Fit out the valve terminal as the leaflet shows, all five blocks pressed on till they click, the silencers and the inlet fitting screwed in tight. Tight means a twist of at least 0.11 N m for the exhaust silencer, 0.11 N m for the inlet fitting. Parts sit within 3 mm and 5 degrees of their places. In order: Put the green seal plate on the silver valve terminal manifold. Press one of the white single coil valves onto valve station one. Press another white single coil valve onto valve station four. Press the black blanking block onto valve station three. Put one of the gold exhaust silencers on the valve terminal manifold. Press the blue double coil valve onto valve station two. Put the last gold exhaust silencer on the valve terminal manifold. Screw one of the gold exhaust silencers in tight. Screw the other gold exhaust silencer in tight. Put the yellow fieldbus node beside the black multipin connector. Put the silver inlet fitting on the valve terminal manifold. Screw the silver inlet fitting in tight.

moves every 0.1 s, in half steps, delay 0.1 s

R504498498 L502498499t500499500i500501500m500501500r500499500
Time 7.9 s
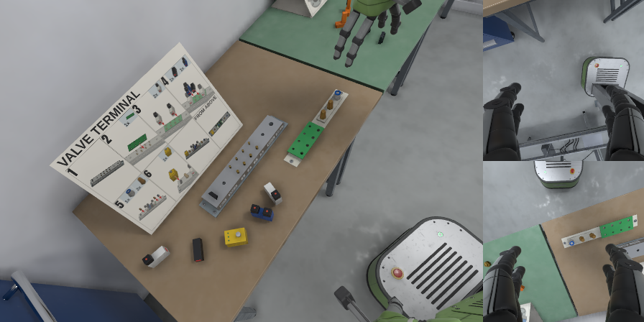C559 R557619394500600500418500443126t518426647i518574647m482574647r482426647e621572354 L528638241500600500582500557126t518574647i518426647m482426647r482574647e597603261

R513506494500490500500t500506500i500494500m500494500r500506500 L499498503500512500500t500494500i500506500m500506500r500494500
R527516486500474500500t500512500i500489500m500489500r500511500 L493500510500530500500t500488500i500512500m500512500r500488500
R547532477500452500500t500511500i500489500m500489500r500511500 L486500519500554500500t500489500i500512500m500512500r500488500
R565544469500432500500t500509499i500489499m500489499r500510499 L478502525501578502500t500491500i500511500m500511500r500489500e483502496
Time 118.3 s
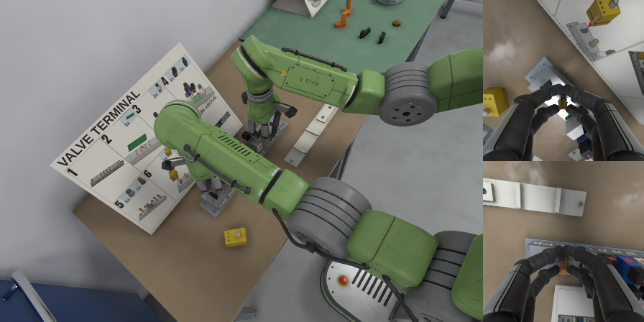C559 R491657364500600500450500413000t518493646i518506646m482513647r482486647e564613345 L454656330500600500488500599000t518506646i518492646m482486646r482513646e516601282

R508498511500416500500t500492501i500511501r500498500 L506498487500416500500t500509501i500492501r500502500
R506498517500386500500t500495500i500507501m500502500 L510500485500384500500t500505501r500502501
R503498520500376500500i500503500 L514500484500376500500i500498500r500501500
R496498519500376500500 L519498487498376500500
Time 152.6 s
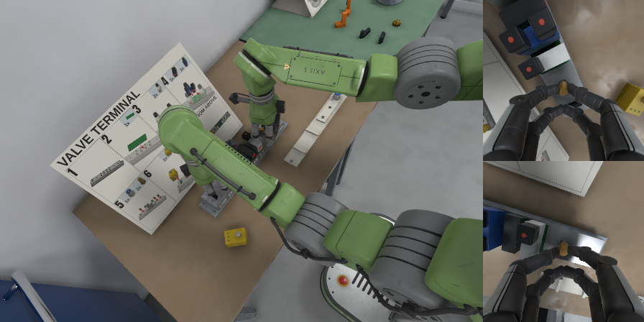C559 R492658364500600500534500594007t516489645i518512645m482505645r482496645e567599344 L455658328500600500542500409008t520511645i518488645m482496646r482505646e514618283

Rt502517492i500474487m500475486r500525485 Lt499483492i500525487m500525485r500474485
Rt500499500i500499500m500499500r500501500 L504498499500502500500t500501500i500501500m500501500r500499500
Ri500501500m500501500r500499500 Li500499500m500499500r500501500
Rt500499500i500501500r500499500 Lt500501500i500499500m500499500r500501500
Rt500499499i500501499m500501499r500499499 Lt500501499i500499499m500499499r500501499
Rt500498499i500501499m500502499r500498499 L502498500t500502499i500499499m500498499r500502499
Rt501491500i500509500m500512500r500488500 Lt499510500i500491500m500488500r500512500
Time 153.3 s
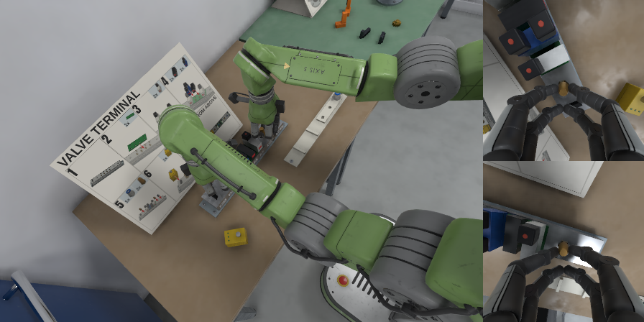C559 R492658364500600500534500594013t516486646i518515646m482508646r482493646e567599344 L455658328500600500541500409013t520514645i518485646m482493646r482507647e514618283

Rt502490501i500511501m500514501r500485501 Lt499515502i500484501m500481501r500519501
Rt502493501i500508501 Lt499519502i500481502m500477501r500523501
Rt501499501i500502501m500507501 Lt499513501i500487501m500483500r500517500
Ri500499500r500497500 Lt499506500i500495500m500490500
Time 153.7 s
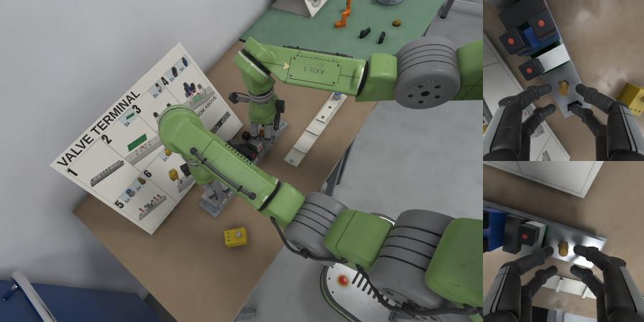C559 R492658365500600500534500594031t518478646i518524646m482520646r482480646e567599344 L455658328500600500541500409041t519529647i518471646m482476647r482524647e514618283

Rt501500501 Lt499500500
Rr500499500 Lt500499500m500498500
Rt501499500 Lr500501500
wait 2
R502490500 L502490500
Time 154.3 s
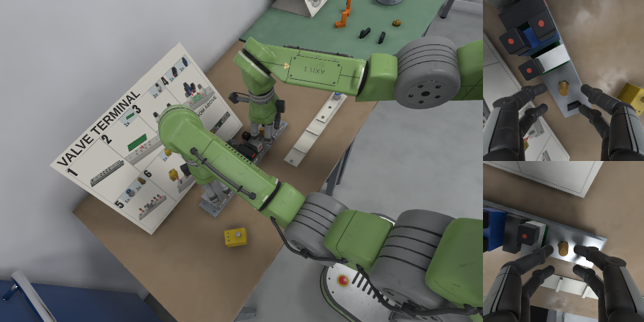C559 R492658364500600500534500594030t519478647i518523646m482523647r482477646e567599344 L455658328500600500541500409052t519534647i518466646m482466647r482534647e514618283

R502478500t500499500 L502476500
R506462501500506500500 L504460497500506500500
R513450506500516500500 L505448491500518500500
R524452513500534500500 L508452485500538500500
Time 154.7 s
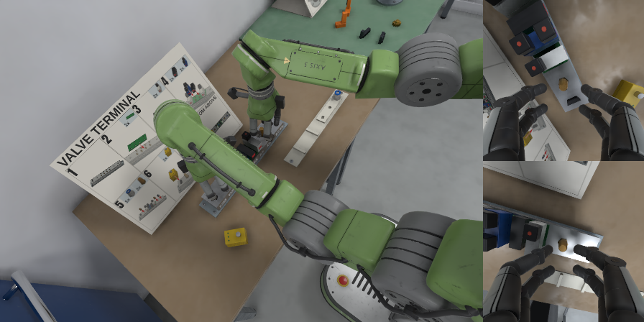C559 R492653365499600500536500593031t519477647i518523646m482523647r482477646e567597344 L455652328500600500539500408052t519534647i518466646m482466647r482534647e513616284

R537468521500556498500 L509468479500560500500
R546486526500574498500 L512488472500578500500
R553498531500586500500 L512498470500590500500
R557506535500596500500 L514504466498598500500
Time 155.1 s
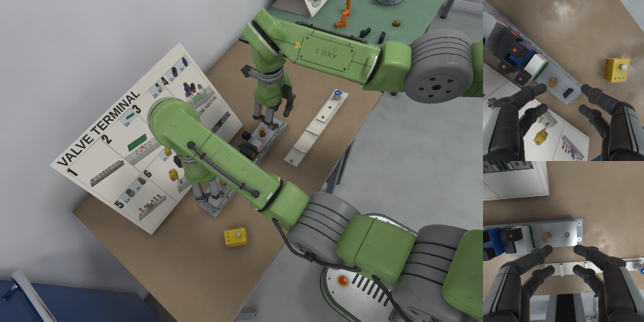C559 R500647369500600500571500570031t519477647i518523646m482523647r482477646e571597345 L457647323500600501495501400052t519534647i518466646m482466647r482534647e515612281

R562506538500602500500 L513504464498606500500
R566506540500606498500 L515504462500610498500
R568506541500610498500 L515504460500614498500
R566506542500610498500 L515504460500614500500
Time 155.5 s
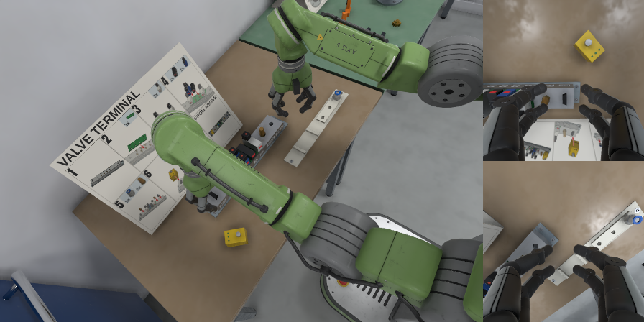C559 R512648377499600500600501505031t519477647i518523646m482523647r482477646e580603346 L459648316501600501428501431052t519534647i518466646m482466647r482534647e520610276

R566506542500612500500 L515504460500614502500
R566506542500612500500 L515504460500614500500
R568508539500610498500 L515504462498614500500
R564506538500606498500 L515504462498614500500
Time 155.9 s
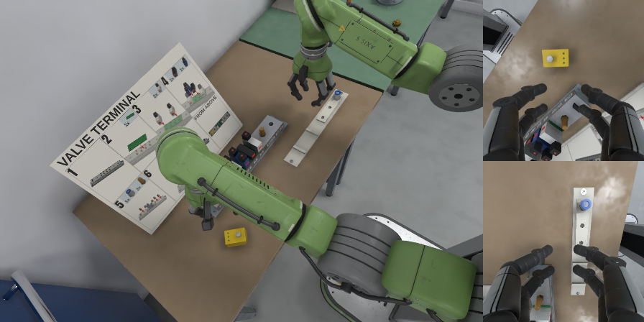C559 R524649385499600500579501439031t519477647i518523646m482523647r482477646e588608347 L461649309500600501400500494052t519534647i518466646m482466647r482534647e525608270

R561506536500602498500 L515506460500614500500
R553506533500590498500 L515506462500612500500
R544504527500574498500e506510503 L513504462500606500500e528478480
R533502520500554500500 L512502466500594500500e522490483
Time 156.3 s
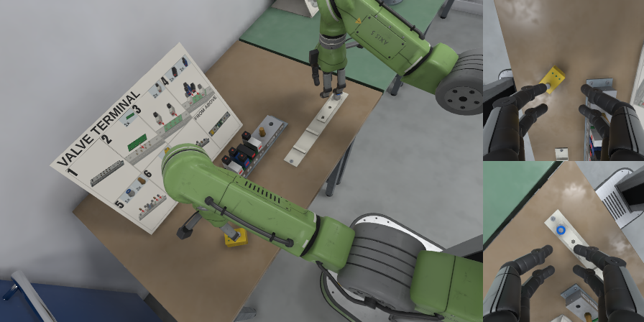C559 R537651393500600500513500401031t519477647i518523646m482523647r482477646e594612347 L464650300500600500434500575052t519534647i518466646m482466647r482534647e531605266

R524502513500538500500 L510502472500578500500
R517502508500526500500 L509504479500560500500
R509498505500514500500 L506500485500542500500
R506500501500506498500 L505502489500528500500
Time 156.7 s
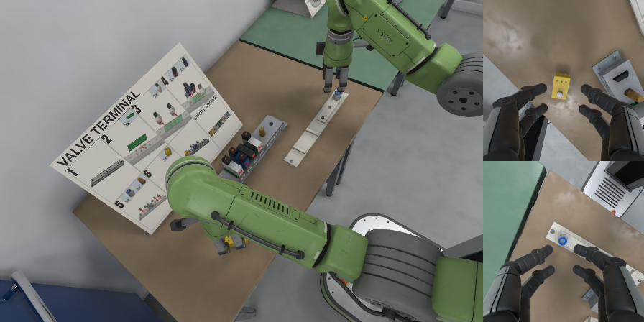C559 R541651396500600500487500401031t519477647i518523646m482523647r482477646e595614347 L466651295500600500479500598052t519534647i518466646m482466647r482534647e534603263

L503500494500514500500
L502498498500506500500
Re509472493 L502498498
Re509472493
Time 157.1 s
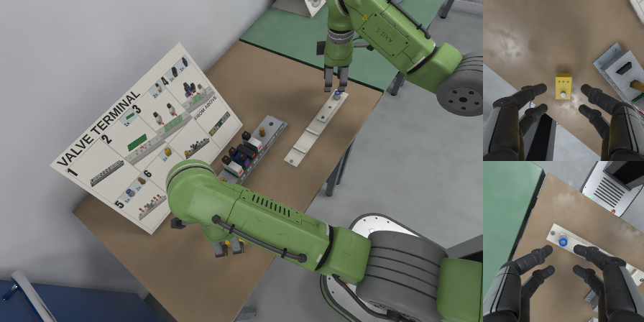C559 R542651396501600500486500401031t519477647i518523646m482523647r482477646e595614348 L466651294501600500489500599052t519534647i518466646m482466647r482534647e535603262

Re509472493
Re509472493
Re509472493
Re509472493
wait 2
R500524500500500502500 L502526500500500502500
R500550500e507524495 L502552500
R500558500 L504562499
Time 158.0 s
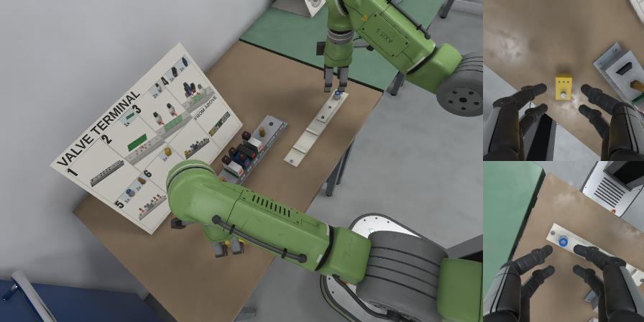C559 R542653396500600500486500401031t519477647i518523646m482523647r482477646e596615348 L466653294500600500489500599052t519534647i518466646m482466647r482534647e536603262

R500548500e503510496 L502550500e504534499
R500528500e504500497 L502532500e502526500
R502516498 L502516498
L502504498
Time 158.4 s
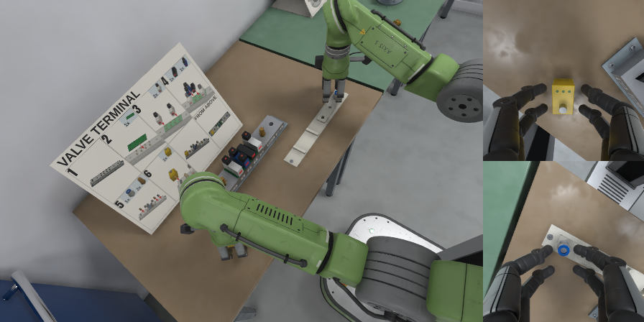C559 R541663396500600499486500401031t519477647i518523646m482523647r482477646e597618346 L467664294500600500489500599052t519534647i518466646m482466647r482534647e536610262

hold
hold
R502500500
hold
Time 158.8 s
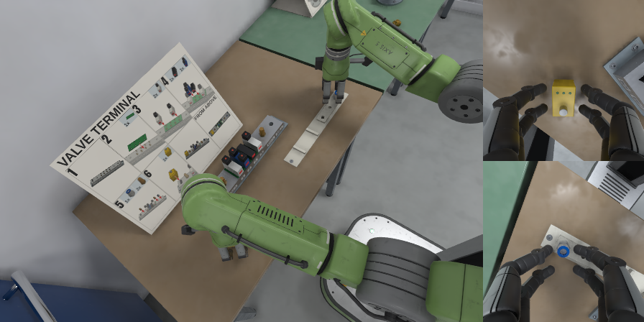C559 R541664396500600500486500401031t519477647i518523646m482523647r482477646e597618346 L467664294500600500489500599052t519534647i518466646m482466647r482534647e537610262

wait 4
Rt499505500i500496500m500495500r500504500 Lt500494500i500505500m500506500r500494500
Lt500488500i500511500m500511500r500489500
Rt500505500i500496500m500495500r500505500 Lt500488500i500512500m500512500r500488500
Rt500505500i500496500m500495500r500505500 Lt500495499i500506499m500507499r500494499
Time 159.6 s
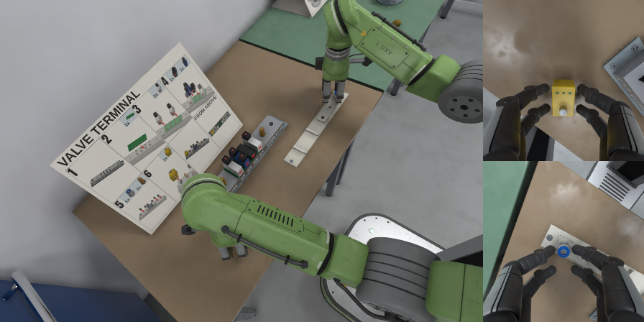C559 R541664396500600500486500401024t518481647i518520646m482519647r482480646e597618346 L467664294500600500489500599037t519526647i518473647m482473647r482527647e537610262

Rt500505500i500496500m500495500r500504500 Lt500484494i500522492m500523492r500477492
Rt500505500i500496500m500495500r500505500 Lt500476489i500534484m500534484r500466484
Rt500505500i500495500m500495500r500505500 Lt500474488i500535483m500535482r500464482
Rt500500499i500501500m500495500r500505500 Li500536483m500536482
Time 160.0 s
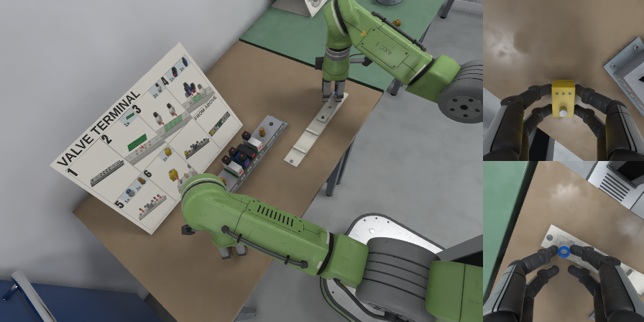C559 R541664396500600500486500401015t518486647i518517647m482514647r482486646e597618346 L467664294500600500489500599028t519521646i518478645m482478646r482522646e537610262

Rt500499499m500495500r500505500 Li500535483
Ri500500499m500495500r500505500
Rm500495500r500505500
Rm500495500r500505500
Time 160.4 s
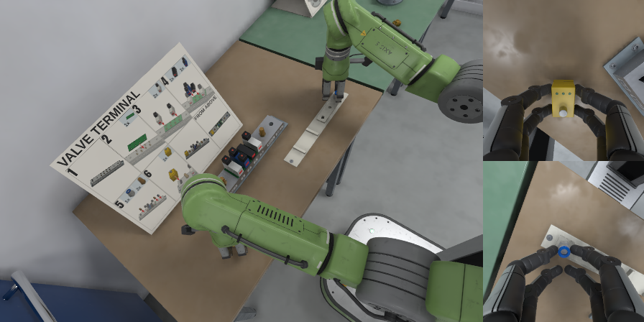C559 R541664396500600500486500401017t518485646i518518646m482508647r482491647e597618346 L467664294500600500489500599027t519521645i518478645m482478646r482522646e537610262

Rt500503499i500496499m500496498r500503498
Rt500507498i500489497m500490495r500509495
Rt500511496i500483494m500484491r500515492
Rt500511496r500516493
R502492498m500485492r500515493 L502488500500498500500
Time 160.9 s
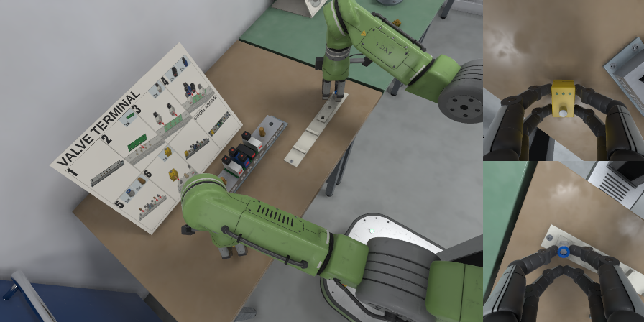C559 R541664396500600500486500401013t518486646i518515646m482505646r482494646e597618346 L467664294500600500489500599027t519521645i518478645m482478646r482522646e537610262

R502480498 L500466500500494500500
R496466497 L497452506500474500500
R487452494 L494448513500442500500
R468452486 L488456520498414500500
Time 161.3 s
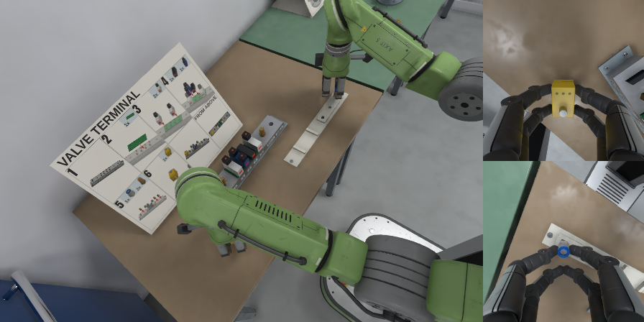C559 R541660396500600500486500401013t518487646i518515646m482505646r482494646e597617346 L466659294500600500482500598027t519521645i518478645m482478646r482522646e536609262

R444462475 L485462524500400500500
R423478468500498500500 L483468526500394500500
R408488462 L483470526500392500500
R399492457e463494507 L485470526500394500500e470490520
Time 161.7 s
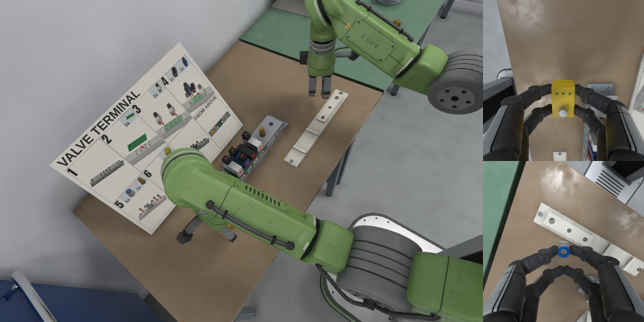C559 R528653391500600500487500401013t518487646i518515646m482505646r482494646e590613348 L463650300500600499419500558027t519521645i518478645m482478646r482522646e530608266

R393494452500498502500 L487470526500394500500e474480518
R391496452e454488504 L489470524500398500500e476474517
R395496455 L487472522500404500500e478474515
R408498460498498502500e454484502 L488474520502412500500e480476515
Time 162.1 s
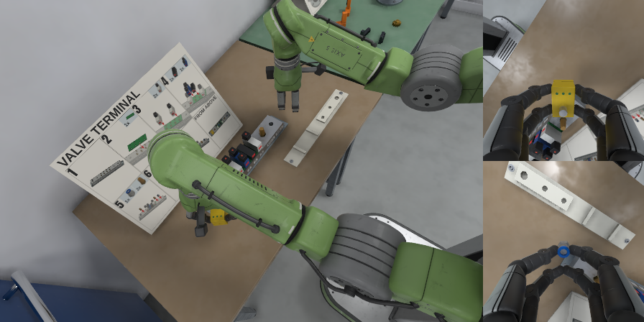C559 R509652383500600501488501401013t518487646i518515646m482505646r482494646e576609350 L460645304500600499400500497027t519521645i518478645m482478646r482522646e525605269

R423498468 L490476519502420500500e481478513
R445504477500498502500e470488502 L492478517500430500500e483480512
R464508485 L494480515500438500500e485482512
R485512492e488498500 L495484511500450500500e487488510
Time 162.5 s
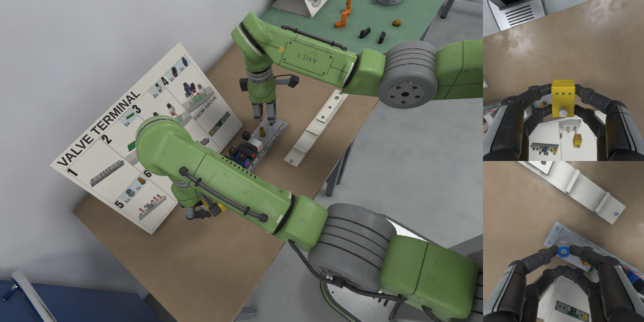C559 R491653376500600500489500401013t518487646i518515646m482505646r482494646e564605350 L457640309501600500421500439027t519521645i518478645m482478646r482522646e522600272

R496508497 L499488508500462500500e491488507
L501490506500476500500e495490505
Le498494502
R504502499 L502498500
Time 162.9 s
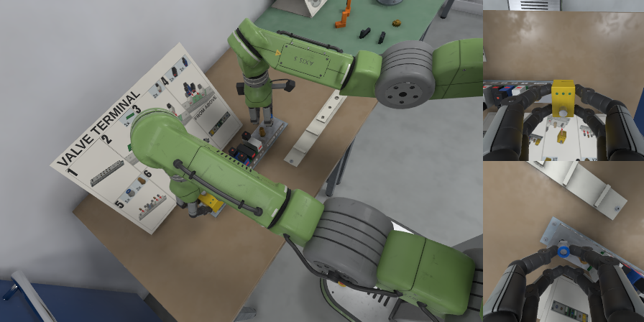C559 R490654375500600500489500401013t518487646i518515646m482505646r482494646e562604350 L456638310501600500437500422027t519521645i518478645m482478646r482522646e520597273

L502498500500500502500
hold
Re490520503 L502498500
Re490520503
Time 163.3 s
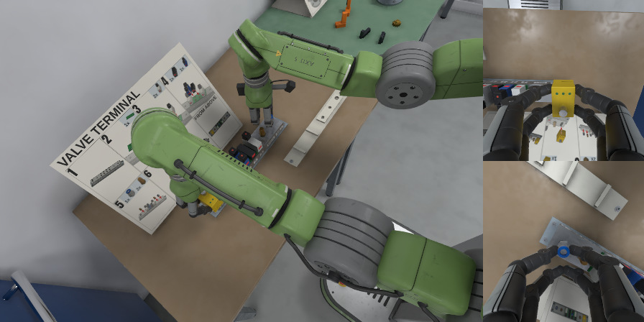C559 R490655375500600500489500401013t518487646i518515646m482505646r482494646e562604350 L456638311500600500438500421027t519521645i518478645m482478646r482522646e520597273

hold
Re493514505
Re493514505
Re493514505
R502502502
R503508504499500496500
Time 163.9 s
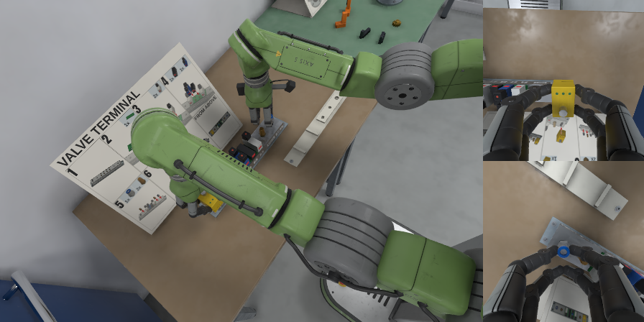C559 R490655375500600500489500401013t518487646i518515646m482505646r482494646e562605350 L456638311500600500438500421027t519521645i518478645m482478646r482522646e520597273

R503512504
R502510502498500498500
R502508500
R502504500
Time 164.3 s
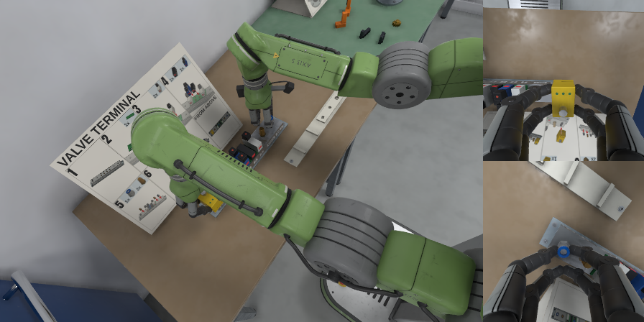C559 R490657375502600499489499401013t518487646i518515646m482505646r482494646e561605350 L456639311500600500438500421027t519521645i518478645m482478646r482522646e520597273

R504502499
R502502498
hold
hold
hold
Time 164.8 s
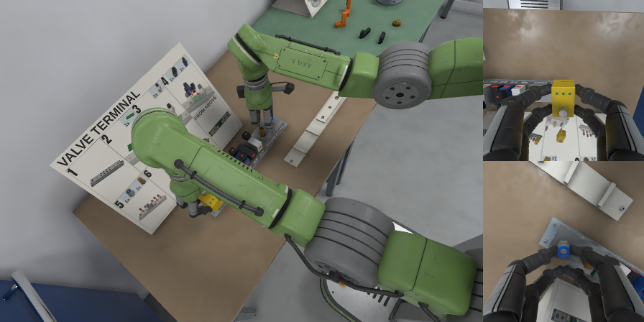C559 R490658375501600499489500401012t518486646i518515646m482505646r482494646e561605350 L456638311500600500438500421027t519521645i518478645m482478646r482522646e520597273

R502502502500514500500
R504500503500532500500
R507500509500566500500
R510502513500598500500
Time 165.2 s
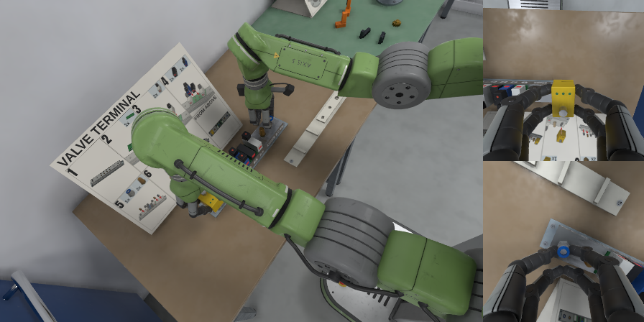C559 R490658376501600499475500403012t518486646i518515646m482505646r482494646e561605351 L456638311500600500438500421027t519521645i518478645m482478646r482522646e520597273

R514500514500616500500
R516500512500618500500
R517502508500618500500
R519500506500618500500
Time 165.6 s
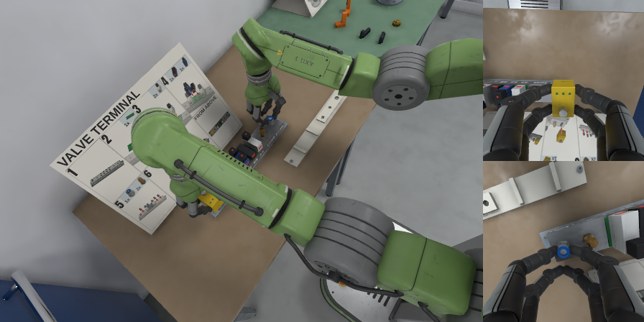C559 R492658379501600499419500442012t518486646i518515646m482505646r482494646e562608352 L456638311500600500438500421027t519521645i518478645m482478646r482522646e520597273

R520500501500618500500
R522500497500618500500
R519500493500618500500
R517500492500610500500
